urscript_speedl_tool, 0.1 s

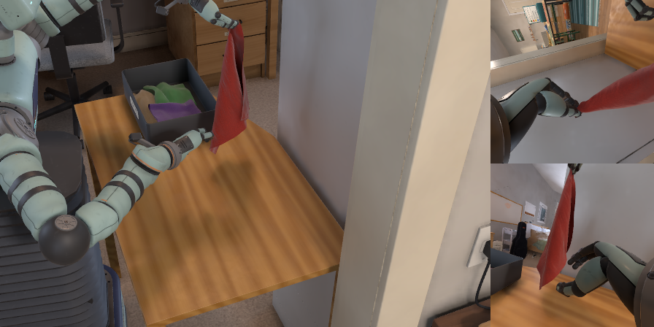R -122 913 1213, 13 66 74, 84 -47 28, 39, tips 13 14 104, 18 65 106, 3 65 105. L -31 656 1333, 73 58 36, -44 -1 90, 0, tips 11 -36 105, 18 -38 104, 5 -41 106. Base. Camera 1877, 0 63 78, 100 0 0

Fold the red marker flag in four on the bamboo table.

speedl(in_tool([0.006, 0.054, -0.006, -0.23, 0.21, 0.35]), a=5) # right
rq_move(136) # right
set_thumb([0.000, 0.000, 0.000]) # right
set_index([0.000, 0.000, 0.000]) # right
set_middle([0.000, -0.010, 0.000]) # right
speedl(in_tool([-0.013, 0.001, -0.014, -0.28, 0.01, -0.19]), a=5) # left
rq_move(255) # left
set_thumb([0.000, 0.000, 0.000]) # left
set_index([0.000, 0.000, 0.000]) # left
set_middle([0.000, 0.000, 0.000]) # left
set_base([0.000, 0.000, 0.00])
